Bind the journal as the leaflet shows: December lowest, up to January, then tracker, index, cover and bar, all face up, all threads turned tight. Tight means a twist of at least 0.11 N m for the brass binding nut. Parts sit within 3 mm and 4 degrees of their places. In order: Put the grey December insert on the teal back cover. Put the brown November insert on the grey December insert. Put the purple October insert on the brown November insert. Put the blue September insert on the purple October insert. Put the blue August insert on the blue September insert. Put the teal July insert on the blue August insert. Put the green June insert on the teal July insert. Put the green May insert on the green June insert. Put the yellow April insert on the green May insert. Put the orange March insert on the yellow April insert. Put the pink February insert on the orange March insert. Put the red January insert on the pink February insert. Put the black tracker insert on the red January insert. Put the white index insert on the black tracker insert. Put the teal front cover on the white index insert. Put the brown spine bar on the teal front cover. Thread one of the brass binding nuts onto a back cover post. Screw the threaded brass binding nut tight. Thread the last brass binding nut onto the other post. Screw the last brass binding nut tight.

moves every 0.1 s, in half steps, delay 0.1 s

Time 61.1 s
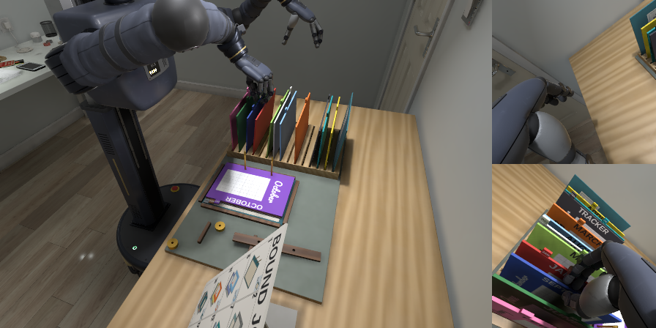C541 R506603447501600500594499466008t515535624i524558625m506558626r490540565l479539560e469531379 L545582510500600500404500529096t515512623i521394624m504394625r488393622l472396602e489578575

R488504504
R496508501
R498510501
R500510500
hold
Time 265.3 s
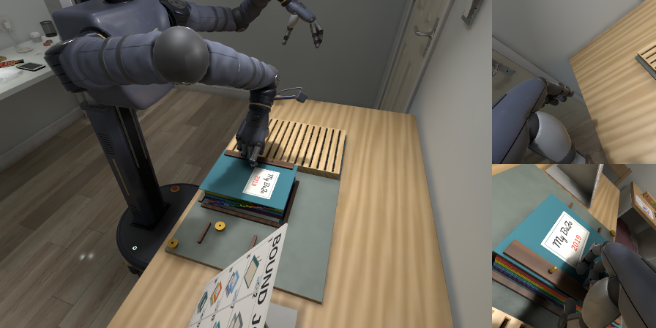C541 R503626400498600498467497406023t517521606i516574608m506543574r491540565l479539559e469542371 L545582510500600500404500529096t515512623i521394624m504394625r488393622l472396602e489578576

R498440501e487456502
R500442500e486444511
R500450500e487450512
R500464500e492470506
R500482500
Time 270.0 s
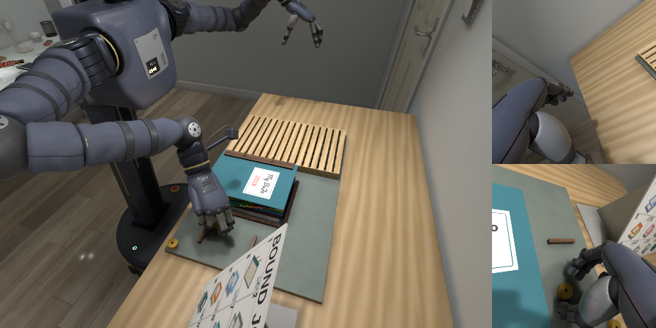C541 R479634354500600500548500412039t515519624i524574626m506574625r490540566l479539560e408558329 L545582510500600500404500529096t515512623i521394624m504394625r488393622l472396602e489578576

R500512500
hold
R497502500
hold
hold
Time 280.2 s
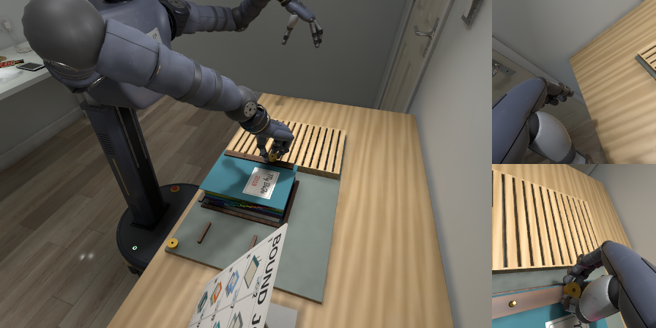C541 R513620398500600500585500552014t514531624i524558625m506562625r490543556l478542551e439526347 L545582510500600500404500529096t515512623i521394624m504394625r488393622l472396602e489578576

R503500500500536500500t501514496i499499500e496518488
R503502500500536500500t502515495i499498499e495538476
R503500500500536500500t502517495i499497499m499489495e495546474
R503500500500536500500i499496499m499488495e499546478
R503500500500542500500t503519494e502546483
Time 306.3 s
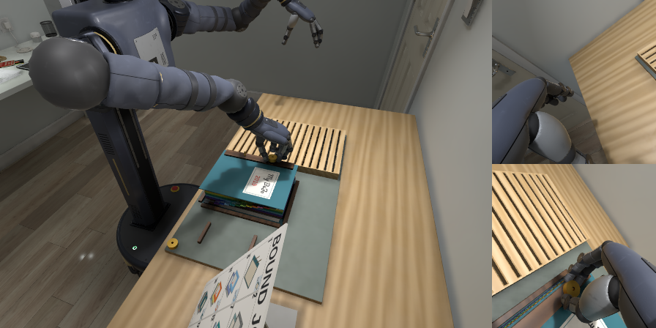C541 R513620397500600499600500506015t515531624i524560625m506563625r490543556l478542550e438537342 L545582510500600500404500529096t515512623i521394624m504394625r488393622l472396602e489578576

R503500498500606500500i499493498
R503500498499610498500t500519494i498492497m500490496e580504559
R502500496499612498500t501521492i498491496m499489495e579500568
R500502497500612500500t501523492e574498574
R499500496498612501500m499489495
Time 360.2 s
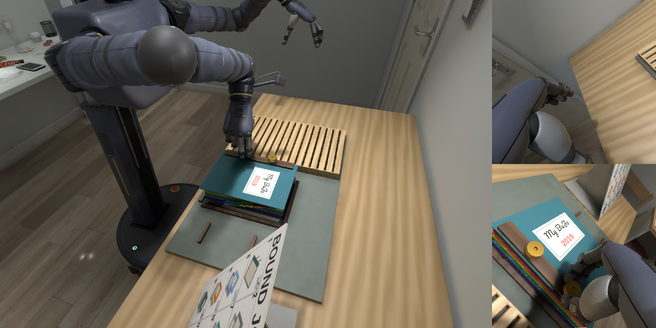C541 R495620404500600500491500400015t515531624i523560625m506563625r490543556l478542551e465541365 L545582510500600500404500529096t515512623i521394624m504394625r488393622l472396602e489578576

R499500498500524500500t502528489i498490496m500485493
R496504505502520503500t502527489e508458534
R497502502501520502500i498491497e504392575
R499500498500514500500t502525490e498408564
R499500498499506498500t502526490i498490497
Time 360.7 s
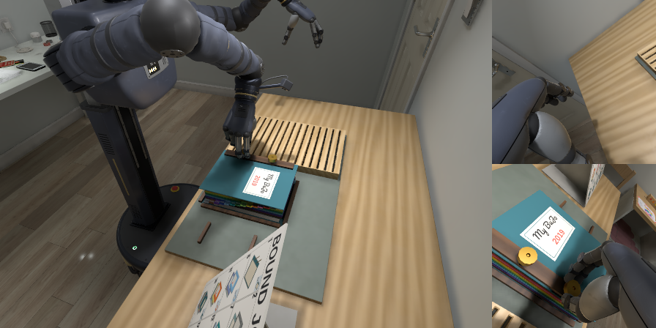C541 R495620404500600500471500404015t515532624i524560625m507563625r490543556l478542551e466531373 L545582509500600500404500529096t515512623i521394624m504394625r488393622l472396602e489578576

R499500498t502522492i499492498m498486494
Rt502524491i498491497m498485493
Rt502518494i499493498m499489496
R497500500500498500500t500506498i500498499m501497499
R497500500501492502500t500499500i500501500m501501500e498512484
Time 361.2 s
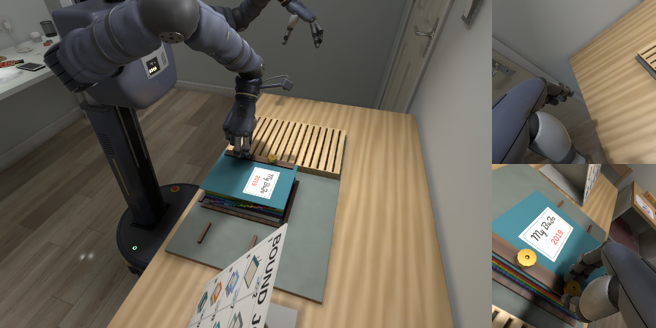C541 R495620404500600500469500405015t515532624i523560625m506563625r490543556l478542551e466526376 L545582510500600500404500529096t515512623i521394624m504394625r488393622l472396602e489578576

R499500498501478502500t500498500i500502500m501503500e496516478
R499500498500458500500t500498500i499503500m501504500
R498500501499428498500t499498500i500504500m501504500
R498500501500404500500t499498500m500501500e473498458
R498500501500392500500t499499499e461524422
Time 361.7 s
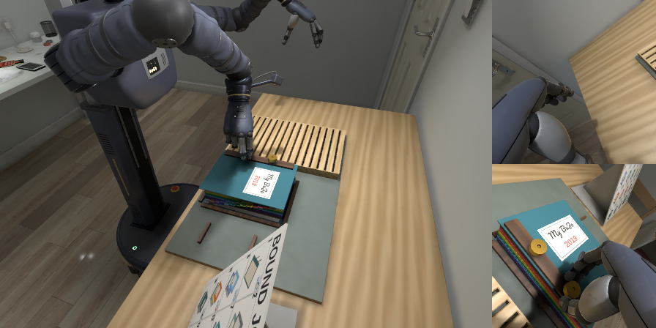C541 R495620404500600499511499401024t515527624i524565625m507568625r490543556l478542551e464527372 L545582510500600500404500529096t515512623i521394624m504394625r488393622l472396602e489578576

R499500498502390499500t500499500i500501500m499500500r500499502l500499501
R499500498502390499500t500499500i500501500r500498506l501498505e433512418
R500500503500390500500i500501500e418540402
R500498503500390500500i500501500r500499504
R499500498502392499500r500500504l500500503
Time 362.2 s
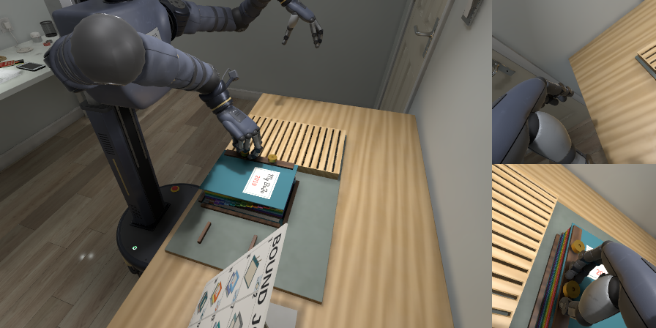C541 R495621404499600500590501457026t515526624i524567625m506568625r490541561l479540555e449533351 L545582510500600500404500529096t515512623i521394624m504394625r488393622l472396602e489578576

R498500497502396499500i500501500r500499503l500500502
R499500498502402499500r500500502
R500498500502422499500r500500502l500500502e461474492
R503498500502446499500
R503498500500460500500
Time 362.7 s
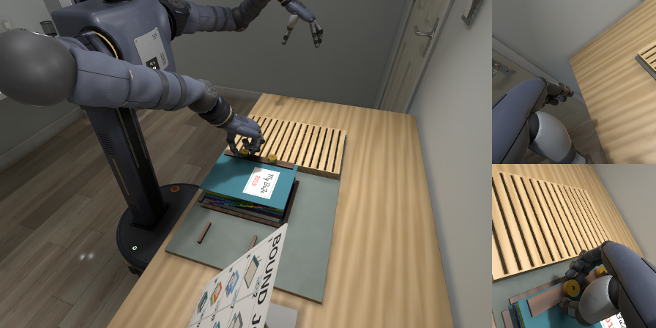C541 R494621404500600499592500540027t515526624i524568625m506568625r490540565l478540558e429534338 L545582510500600500404500529096t515512623i521394624m504394625r488393622l472396602e489578576

R500500500501464502500l501499501
R500500497501464502500e505474514
R502500496500464500500e498504497
R502500499499460498500e490542477
R500500500500456500500
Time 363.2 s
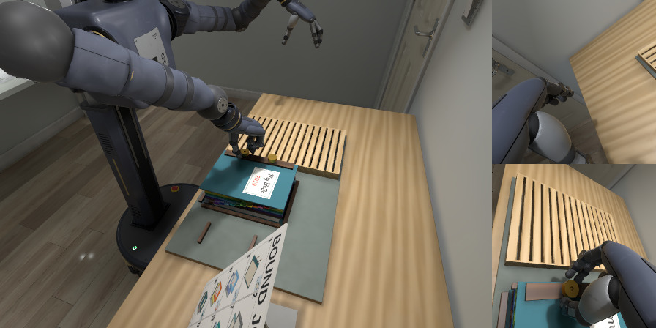C541 R495620404500600499573501568027t515526624i524568625m506568625r490540566l479539560e430527341 L545582510500600500404500529096t515512623i521394624m504394625r488393622l472396602e489578576

R497500500500454500500e487580467
R497500500502454499500
R499500498500452500500
R500500500500434500500
R500500500500414500500e545536513
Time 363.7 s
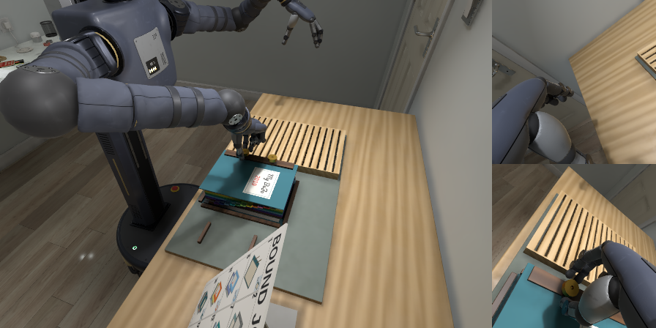C541 R495620403500600499537501593027t515526624i524568625m506568625r490540566l479539560e429544335 L545582510500600500404500529096t515512623i521394624m504394625r488393622l472396602e489578576

R502502499500400500500
R502500499500394500500e577520539
R500500500500390500500
R500500500500388500500e581504557
R500502500498388501500
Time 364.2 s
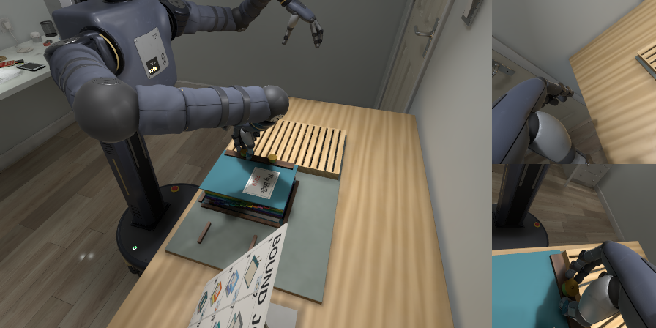C541 R495620403500600501446500584027t515526624i524568625m506568625r490540566l479539560e445552343 L545582510500600500404500529096t515512623i521394624m504394625r488393622l472396602e489578576

R502500499497390500500e567496562
R500500500497390500500
R499500498497390500500e547488555
R502500499497422500500
R502500499497466500500
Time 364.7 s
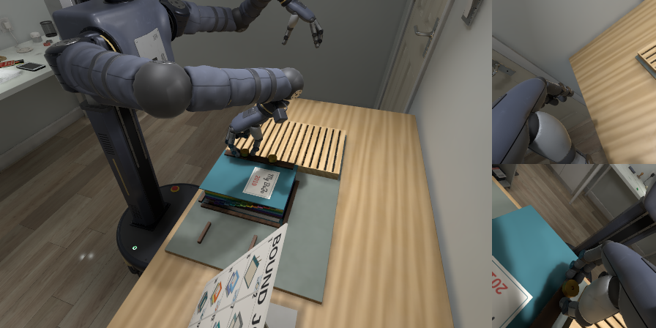C541 R495620404500600501400500500027t515526624i524568625m506568625r490540566l479539560e462552358 L545582510500600500404500529096t515512623i521394624m504394625r488393622l472396602e489578575

R500500497
R500500497500500500500
R499500498
Rt500501500i500499500m500498500
Rt500504500i500496500m500495500
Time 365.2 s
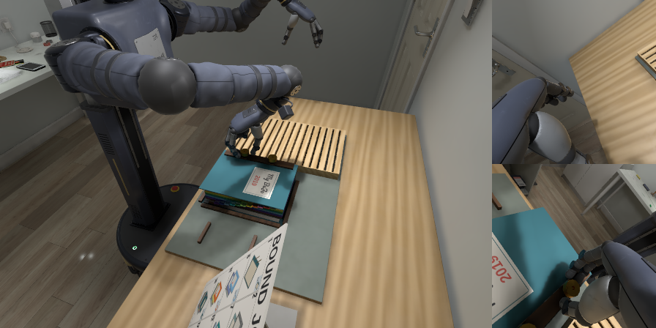C541 R495620403500600500400500493027t515526624i524568625m506568625r490540566l479539560e464551360 L545582510500600500404500529096t515512623i521394624m504394625r488393622l472396602e489578575

R500500500500502500500
R499500498500504500500t500504500i500496500m500495500
R500500500502508499500t500503500i500496500m500500499
R500500500502518499500t500499500i500496500
R500500500500530500500t501508498i499497499m500494498r500500499l500500499
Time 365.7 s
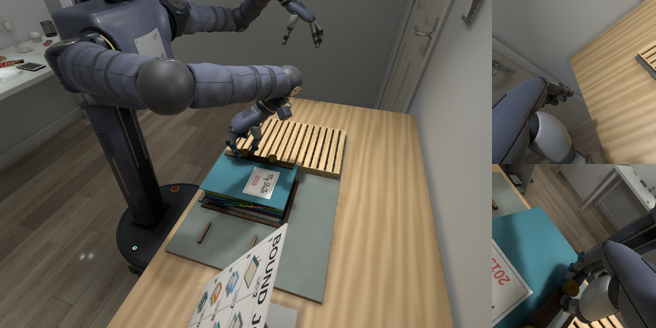C541 R495620403500600501400500498020t515529624i524563626m506564625r490540566l479539560e463551360 L545582510500600500404500529096t515512623i521394624m504394625r488393622l472396602e489578575

R500500500500556500500t502519494i498492497m499489497r500500497l500500497e478500474
R500500500500586500500t502517495i498494498m499491498l501500497
R499500498500602500500t502519494i498491497m499491497r500500497e449504446
R497500500500604500500t503522492i498489496m500489495r500500497l501501497
R498500501500604500500t503524491i498488496m500488495e432498444
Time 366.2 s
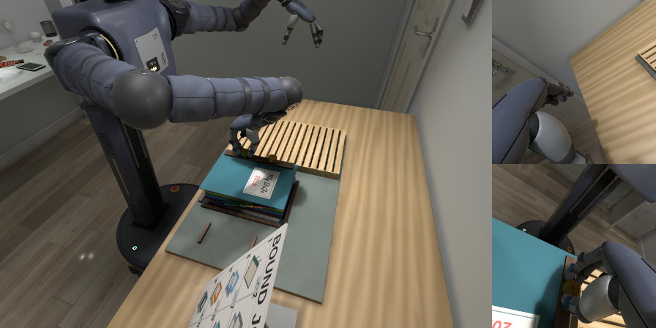C541 R495620403500600500421500562016t515531624i523563625m506562625r490540563l479539557e456552351 L545582510500600500404500529096t515512623i521394624m504394625r488393622l472396602e489578576

R498500501502606499500t503527489i498486495m500487494r500500497l500500498
R498498501502606499500t503529488m500486494r500500497l500500498e417490447
R498498501500606500500t502523491i498489496m500489495l500500498
R498500501500598500500t503525490i498487495m499488494r500501497l500501498e431472469
R500500503502588499500t504529488i498486495m499486494
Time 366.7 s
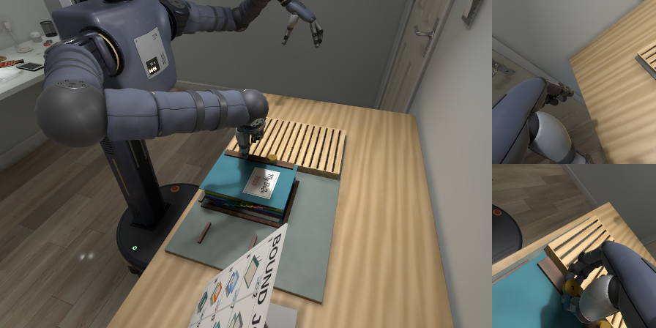C541 R494621403500600500508500600016t514531624i524562625m507562625r490540559l479540553e436550337 L545582510500600500404500529096t515512623i521394624m504394625r488393622l472396602e489578576

R501498502500580500500t505532485i498484493m499484492l500501499e461456492
R501498502500568500500i497484494r499501499l500501499
R501498502500556500500
R501498502500550500500t503528488i497487495m500486494r500501499l500501499e497460510
R500498503500550500500t503531486i497484494m500485493r500502499e493486500
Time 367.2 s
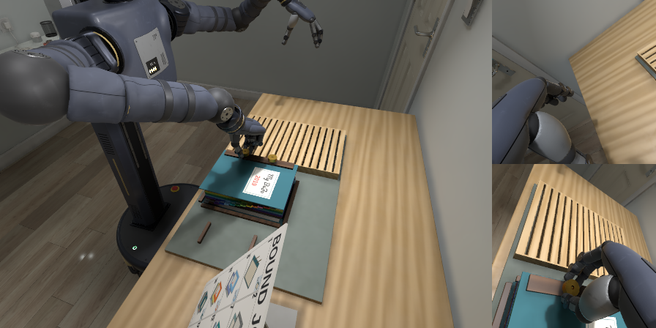C541 R494621403500600500566500575014t516532624i524562625m506561625r490542556l478541551e427539336 L545582510500600500404500529096t515512623i521394624m504394625r488393622l472396602e489578575

R500500503500554500500e494526492
R500500503500558500500t503530487i497485495e494552485
R501498502500562500500t503529487i497486495m499485493e499562486
R501498502500570500500t504528488i497487495m499486493
R501500502500582500500t503527489
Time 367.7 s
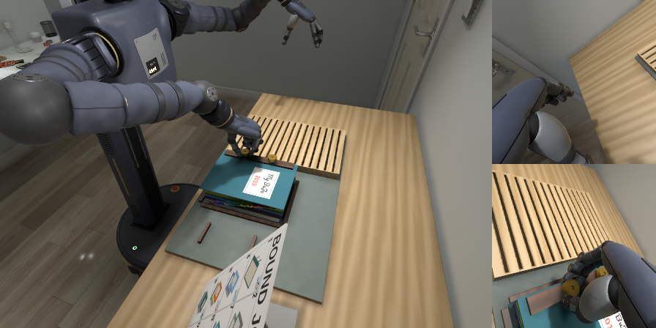C541 R494621404500600500595500532015t515532624i525562625m507562625r490543556l478542551e425546334 L545582509500600500404500529096t515512623i521394624m504394625r488393622l472396602e489578575

R504500502500594500500t503526489i497487495m499487494
R503498500498602501500i497488495
R503498500498606501500t505527489
R503500498498608501500t507528488i497488495m499486493e601508567
R503498498498608501500t510530487i498488495m499484492
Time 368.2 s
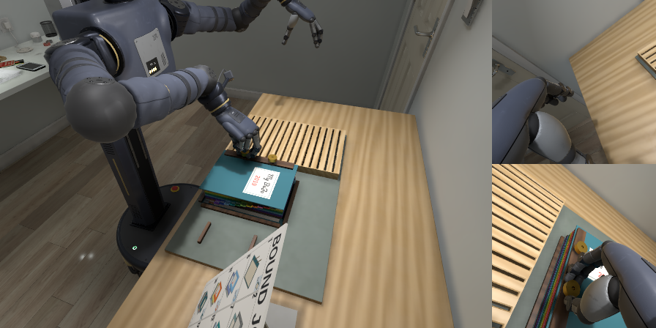C541 R495621404500600501585500447015t509531623i524560624m507563625r490543556l478542551e443551342 L545582510500600500404500529096t515512623i521394624m504394625r488393622l472396602e489578575

R500498497498608501500t512532487i498488496m499483492e581482577
R500498497497596502500t514533486i498488496m498482491e563452570
R496498495497558502500i498491497m497480491e534462545
Rt512531486
Rt513530487i498493497m499479490
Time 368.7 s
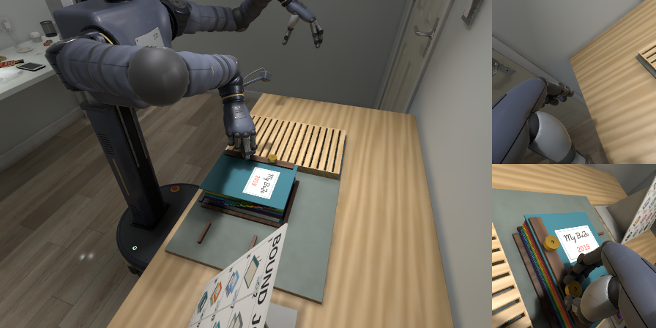C541 R496621404501600500528500404013t510532623i523557624m505564625r490543556l478542551e461546358 L546582510500600500404500529096t515512623i521394624m504394625r488393622l472396602e489578576

R496498495t512529488m501481491
Rt508520493i498495498m501488495
R498498497500500503500t501505499i500498500m499497499
R498498497500496503500t499499500i500501500m499501500
R498498497498490501500t500498500i500502500m499502500
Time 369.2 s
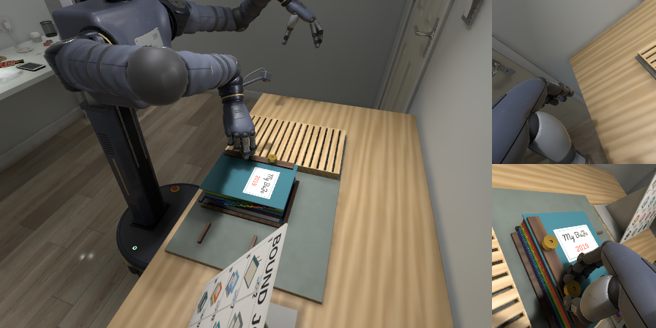C541 R495620404501600500529500404016t511531624i524559624m505564626r490543556l478542551e461546358 L545582510500600500404500529096t515512623i521394624m504394625r488393622l472396602e489578576

R496498498498484501500t500498500i500503500m499503500
R496500498500478500500t501496500i500505500m499505500r500499501l500500501
R499500498501470502500t503493500i500510500m501506500r500498504l500498504
R500500500501464502500i500511501l501497504
R500500500500466500500t503497501i499507501r500499506l500499504e481488485
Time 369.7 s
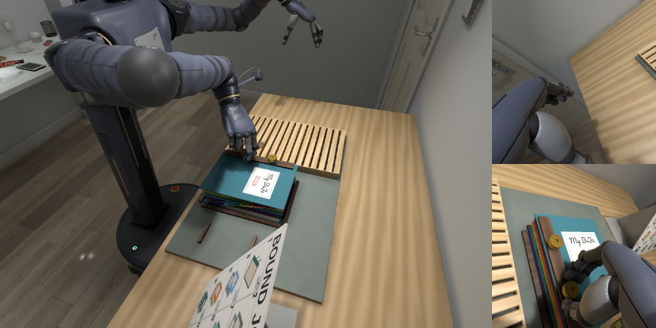C541 R495620404500600500548500412030t512524624i524568624m505570626r490542558l478540553e458545355 L545582510500600500404500529096t515512623i521394624m504394625r488393622l472396602e489578576

R498500501499480498500i499502501l500500502
Ri500499500m501500500r500500502l500500502
Rt501500500r500500502
Rr500500502l501500502
R499498498t501496500i500504500m500504500
R499492498r500500502l501500502
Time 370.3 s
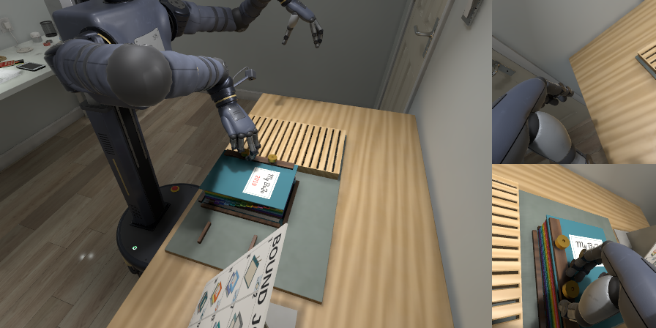C541 R495620404501600500558499419034t515522625i524571625m506572626r490541564l478539557e456543353 L545582510500600500404500529096t515512623i521394624m504394625r488393622l472396602e489578575

R500482500t500497500m500503500
R500470500r500499501
R499458498l500500501
R490448497501498502500
R482438493501496502500
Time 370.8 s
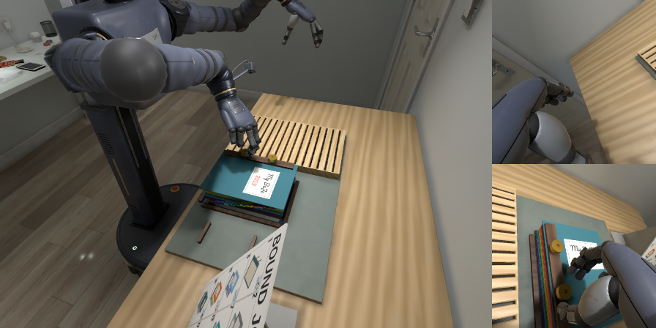C541 R495614404501600500558499419042t515519625i524575625m506575626r490540566l479539559e454540353 L545582510500600500404500529096t515512623i521394624m504394625r488393622l472396602e489578575

R470430487500494500500e457460480
R461426485500494500500e449458476
R455426484500492500500e443462478
R459434486498492501500
R472452489
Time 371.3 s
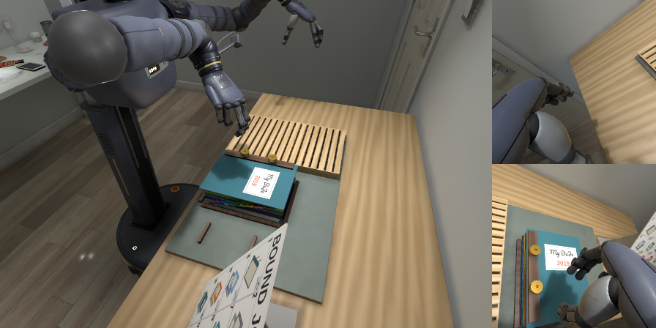C541 R488597401501600500562500421042t515519625i524575625m506575626r490540566l479539560e442530347 L545582510500600500404500529096t515512623i521394624m504394625r488393622l472396602e489578576

R484470492501498502500
R495486496
hold
R500500500
hold
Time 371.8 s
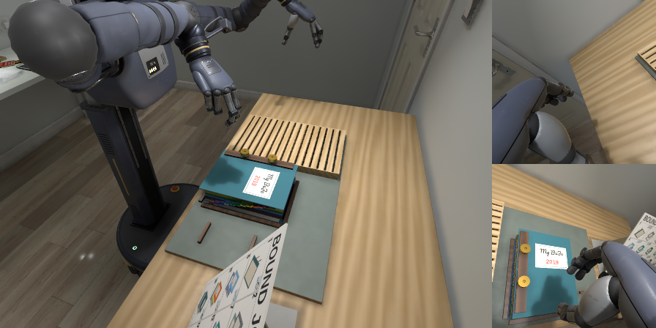C541 R482588399500600501564500423042t515519625i524575625m506575626r490540566l479539560e436528344 L545582510500600500404500529096t515512623i521394624m504394625r488393622l472396602e489578576

hold
hold
hold
hold
hold
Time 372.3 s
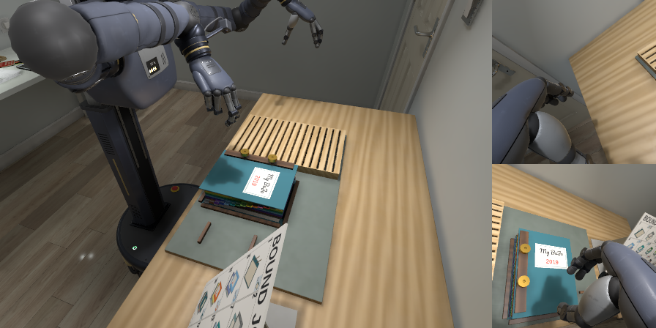C541 R482588399500600500564500423042t515519625i524575625m506575626r490540566l479539560e436528344 L545582510500600500404500529096t515512623i521394624m504394625r488393622l472396602e489578576

hold
hold
hold
hold
hold
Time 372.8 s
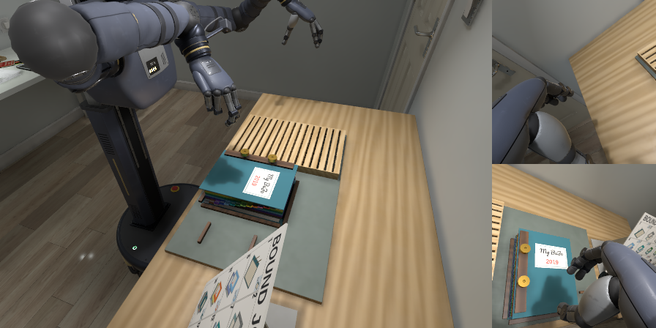C541 R482588399500600500564500423042t515519625i524575625m506575626r490540566l479539560e436528344 L545582510500600500404500529096t515512623i521394624m504394625r488393622l472396602e489578576

done
